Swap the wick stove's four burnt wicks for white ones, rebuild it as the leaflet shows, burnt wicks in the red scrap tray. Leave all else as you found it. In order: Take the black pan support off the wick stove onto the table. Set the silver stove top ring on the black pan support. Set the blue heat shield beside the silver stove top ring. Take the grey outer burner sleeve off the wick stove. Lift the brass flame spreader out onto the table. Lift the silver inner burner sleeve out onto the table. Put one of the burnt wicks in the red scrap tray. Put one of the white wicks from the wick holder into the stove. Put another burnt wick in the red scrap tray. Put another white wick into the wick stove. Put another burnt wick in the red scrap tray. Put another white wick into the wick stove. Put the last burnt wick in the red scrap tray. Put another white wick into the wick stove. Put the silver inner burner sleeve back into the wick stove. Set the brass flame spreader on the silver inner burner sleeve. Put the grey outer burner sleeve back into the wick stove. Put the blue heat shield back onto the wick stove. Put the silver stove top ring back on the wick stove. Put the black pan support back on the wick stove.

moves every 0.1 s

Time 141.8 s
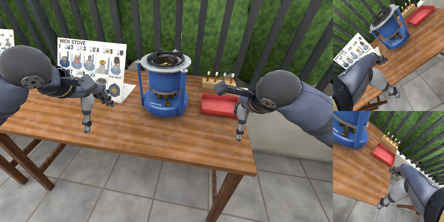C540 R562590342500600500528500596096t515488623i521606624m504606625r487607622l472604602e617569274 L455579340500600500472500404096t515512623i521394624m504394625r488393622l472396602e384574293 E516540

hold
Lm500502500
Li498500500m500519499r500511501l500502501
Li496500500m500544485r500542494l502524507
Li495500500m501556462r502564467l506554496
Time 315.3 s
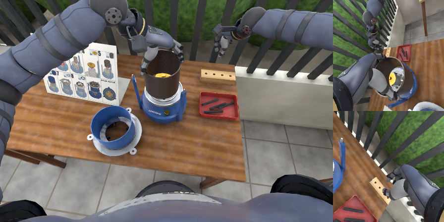C560 R561619394500600500479500598012t515528624i515566626m506544574r490540566l479539559e611546308 L501590347500600499411500454096t514518620i522387620m504387622r488390620l472395602e410570304 E495560

L502488548
L501500543
L501513534
L500529522
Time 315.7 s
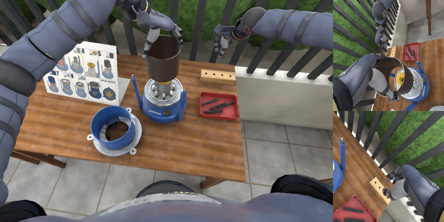C560 R561619394500600500479500598012t515528624i515566626m506544574r490540566l479539559e611547308 L502592363500600499411500454096t514518620i522387620m504388622r488390620l472395602e419567309 E495560

L500543511
L500551504
L500552501
L500546500
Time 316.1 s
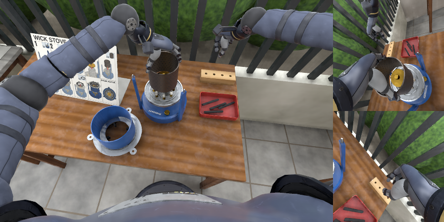C560 R561619394500600500479500598012t515528624i515566626m506544574r490540566l479539559e611547308 L502614366500600499411500454096t514518620i522387620m504388622r488390620l472395602e420577306 E495560

L500535499
L500521499t497484503m501510502r501507502
hold
L500501499
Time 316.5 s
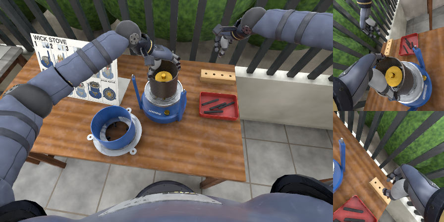C560 R561619394500600500479500598012t515528624i515566626m506544574r490540566l479539559e611547308 L502622366500600500411500454096t514518620i522387620m504387622r488390620l472395602e421582304 E495560

hold
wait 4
L500501499498500500500t497486503i498515505m501512502r501508502
L499503498497500499500
L500503499
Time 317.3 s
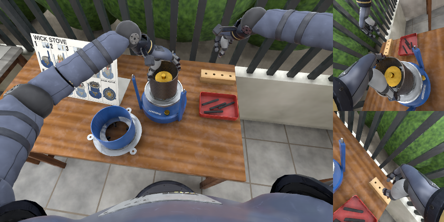C560 R561619394500600500479500598012t515528624i515566626m506544574r490540566l479539559e611547308 L502622365501600497411499454096t514518620i521387620m504388622r488390620l472395602e421582304 E495560

L499503500
L500503500
L500505499
L500507499
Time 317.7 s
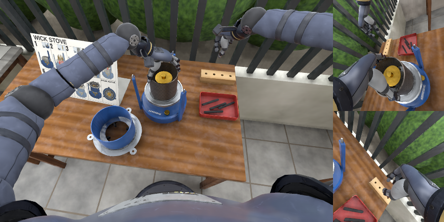C560 R561619394500600500479500598012t515528624i515566626m506544574r490540566l479539559e611547308 L502624365501600497411500454096t514518620i521387620m504388622r488390620l472395602e421583304 E495560

L500507500
Le499498501
hold
hold
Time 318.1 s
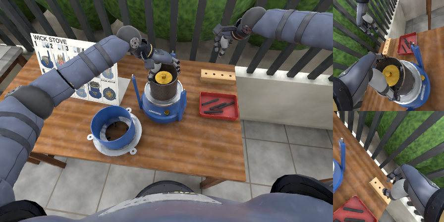C560 R561619394500600500479500598012t515528624i515566626m506544574r490540566l479539559e611547308 L502626365501600497411500454096t514518620i521387620m504388622r488390620l472395602e421583304 E495560

hold
Lt497487503
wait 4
L500501499t498493502i499508503m501506501r501504501
L500502499t500499500i500501500m500501500r500501500
Lt500501499i500499499m500499499r500499499l500499499
Lt500502498i500498498m500497498r500497499l500497498
Lt497503498i500497498m500496498r500496498l500495497
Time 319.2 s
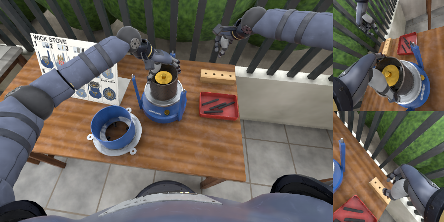C560 R561619394500600500479500598012t515528624i515566626m506544574r490540566l479539559e611547308 L502626365501600497411500454096t514521618i521385619m504385621r487388619l472394601e421583304 E495560

L500500500t500506496i500493495m500493495r500490493l500490492
L500497500t502512492i500488490m500491492r500487490l499487488
L500493500t502511492i500490492m500491492r500490492
L499486500t501506495m500493494r500493494
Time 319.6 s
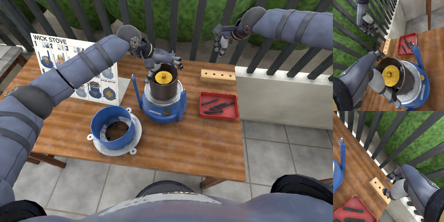C560 R561619394500600500479500598012t515528624i515566626m506544574r490540566l479539559e611547308 L502625365501600497411499454096t515533610i522374610m504375613r487375610l472383592e421583304 E495560

L499481500t500502497r500496496
L500477500
L500476500r500499499l499497496
L500479500
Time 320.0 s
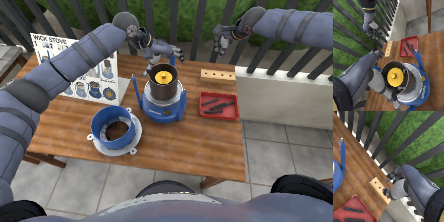C560 R561619394500600500479500598012t515528624i515566626m506544574r490540566l479539559e611547308 L502615365501600497411500454096t515534609i522373609m504373611r487372607l471382591e420579305 E495560

L500486500
L500493500l499497496
hold
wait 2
Lt500498502i498503503m500507503r500501501
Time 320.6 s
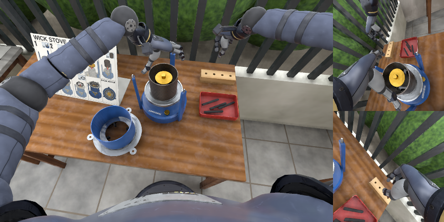C560 R561619394500600500479500598012t515528624i515566626m506544574r490540566l479539559e611547308 L502612365501600497411500454096t515534609i522373609m504373611r487372607l471381590e420577306 E495560

Lt502492507i496509508m500535506r500519507l500505504
Lt500485511i495517512m501570488r500566500l503538516
Lt498482511i496518511m502571469r502580474l506571500
Lt499486508i497514507m502547462r502563456l507572467
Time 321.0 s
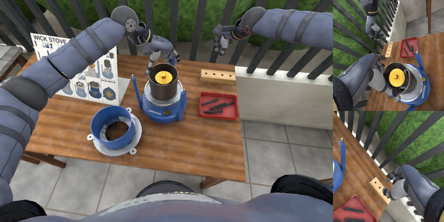C560 R561619394500600500479500598012t515528624i515566626m506544574r490540566l479539559e611547308 L502612365501600497411500454085t515518620i516390622m505446595r488446598l475436603e420577306 E495560

Lt502492504r502527462l505543456
Lr501506482l502510467
Lt500499501m500502494l500500489
Lr501500498l500500496
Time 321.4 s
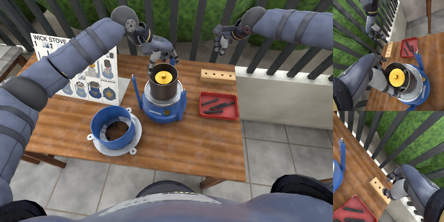C560 R561619394500600500479500598012t515528624i515566626m506544574r490540566l479539559e611547308 L502612365501600497411500454073t516513623i515394623m506456576r490459570l478461561e420577306 E495560

Lr500500498l501500498
R499498499t500495500i500505500 L498498499t499495502i500512502r500500496
R496491497500501501500t500489500i500511500 L490494496499497499500t500487502i500519502
R491484492500502502500 L479491491498494498500t500486501
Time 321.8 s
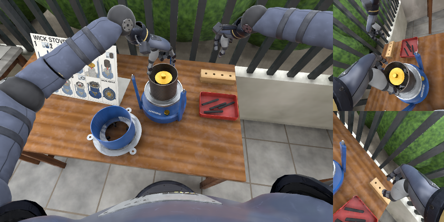C560 R560618393499600500479500598018t515524624i515570626m506544574r490540566l479539559e611546307 L500611364502600496412500453062t515507624i515405625m506456574r490459567l479461560e418577305 E495560

R480482482500503503500 L463494484496491496500t500489500i500513500
R469485473500504504500 L452499479495489495500t500491499i500512500
R463490468500505505500e501495499 L447504478495488495500t500488500i500505500e452504465
R460495467500506505500e499497501 L447507478495488494500t500487500i500505500
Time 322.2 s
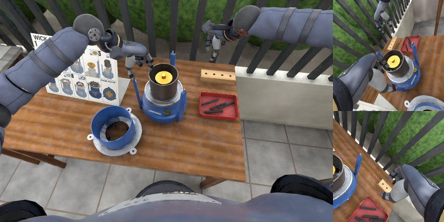C560 R547612382493600501486498599028t515517624i515577626m506544574r490540566l479539559e614544306 L480611356510599491422502438038t515491624i515420625m506456574r490459566l479461559e401579294 E495560

R460500466500506505500e494501505 L448509478495488494500t500496500i500504500
R460502466500505505500e493504506 L448510478495488495500t500489499i501516498m501500497r500500498l500500498
R461503466500505505500e489507509 L448511478495488495500t500498500i500502500m501500500r500501500l500500501
R460504466499505505500e486507511 L449512478495488495500t500499500i500501500l500500501
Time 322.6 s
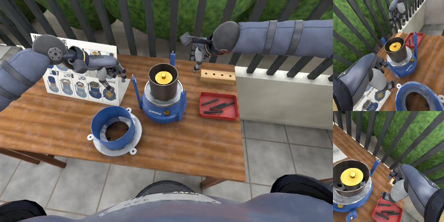C560 R529613367486599502495497600029t515517624i515577626m506544574r490540566l479539559e610546308 L457616346520597487435504424025t515482624i515428625m507456573r490460566l479461559e383580275 E495560

R460505465499505506500e482508513 L449515478495488495500t500501500i500493501m500500502r500500501l500500501
R460507465500505505500 L450519478495488495500i500497500
R460506466500506505500 L452522480495488495500
R461508466500506505500 L456529481495488495500
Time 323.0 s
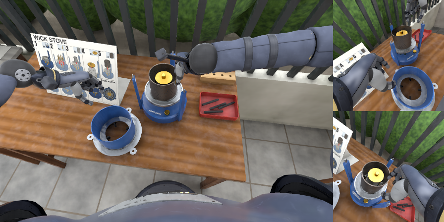C560 R514614354479598503502497600029t515517624i515577626m506544574r490540566l479539559e602550315 L439622338529595485448503415028t515483624i515424625m507456574r490460566l478461560e373574256 E495560

R461509466500505505500e468513516 L462536484495488495500
R461510466500505505500 L470539488496489495500
R461511467500505505500 L482535492497491496500
R461513467499505505500 L492527496497494497500
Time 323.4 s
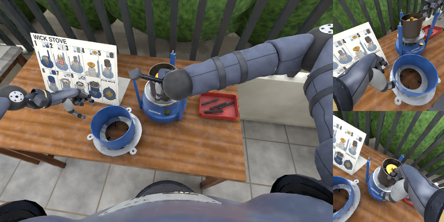C560 R495619338471596506511497599029t515517624i515577626m506544574r490540566l479539559e587557321 L426639332539591485463500407028t515483624i515424625m507456574r490460566l478461560e370573246 E495560

R462515467500505505500e455525507 L499515499498497499500
R463518468500505505500e455525504
R465521469500505506500e457528499 L500500500
R467525471500505505500e459530495
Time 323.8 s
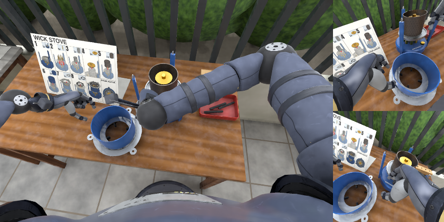C560 R479627325464593508519499598029t515517624i515577626m506544574r490540566l479539559e568569323 L426642332539591484464499407028t515483624i515424625m507456574r490460566l478461560e371575246 E495560

R473529475500505504500e465530492
R480531481500505504500e474528490
R488529489500503504500e486524490
R494523495500502503500e496522490
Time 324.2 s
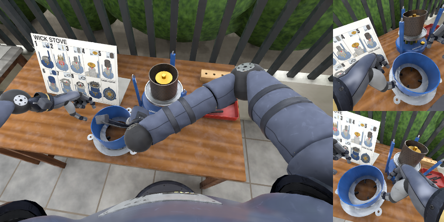C560 R471640318460591510525500597029t515517624i515577626m506544574r490540566l479539559e556580319 L426641332539591484464499407028t515483624i515424625m507456574r490460566l478461560e371575246 E495560

R499513497e501515493
hold
hold
hold
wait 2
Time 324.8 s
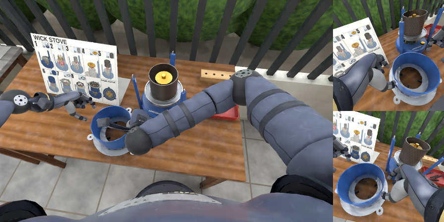C560 R470642317459591510525500597029t515517624i515577626m506544574r490540566l479539559e557584317 L426641332539591484464499407028t515483624i515424625m507456574r490460566l478461560e371575246 E495560

hold
R500508501e503510495 L500508500
R500516501e505519490 L500516500
R500521501e503519489 L502521499
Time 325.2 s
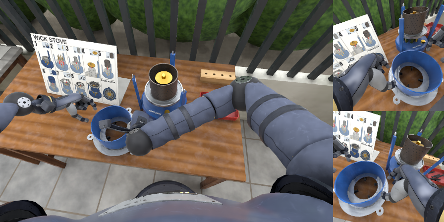C560 R470646318459591510525500597029t515517624i515577626m506544574r490540566l479539559e558588315 L426646332539591484464500407028t515483624i515424625m507456574r490460566l478461560e371576247 E495560

R499520501e499512492 L502521499
R496515501e496507495 L504516498
R493508501e493504497 L506508498
R493503501e493502499 L507503497
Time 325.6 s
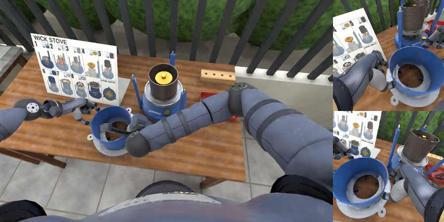C560 R468652318460591510525500597029t514517624i515577626m506544574r490540566l479539559e556592313 L428652332539591485465499406028t515483624i515424625m507456574r490460566l478461560e373580248 E495560

R494501501e494500500 L507501497
R495500502
Rt503500501i501498500
Rt504501501 Lt503500501
Ri502498500 Li502500501
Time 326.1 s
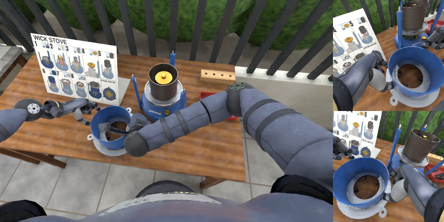C560 R468652319460591510526500597031t512515625i514578625m506544574r490540566l479539559e555592313 L428651331539591485465500406029t513484624i514423625m507456574r490460566l478461560e373580247 E495560

R496498500t505502500 L505500498t504500501
R496492500t506503500 L505493498
R496483501 L504485498t505499500
R497472501501500501500t506503500i502497500 L505474499i503502500
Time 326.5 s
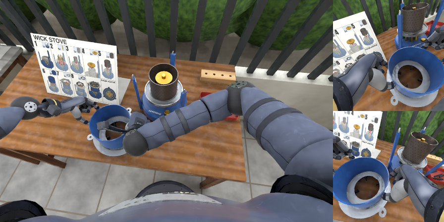C560 R468648319460591510526500597031t513515625i514578625m506544574r490540566l479539559e556591313 L428647331539591485465499406030t513484625i514422626m507456574r490460566l478461560e372578247 E495560

R498464501t507504500e499485509 L506466499t506498500
R498460501i502497500e498481510 L506461499500501499500t506498500
R498457502e499481510 L507459500t507498500i502503500
R499457503500500501500t508505499i503497500e500482509 L509459501t507497500
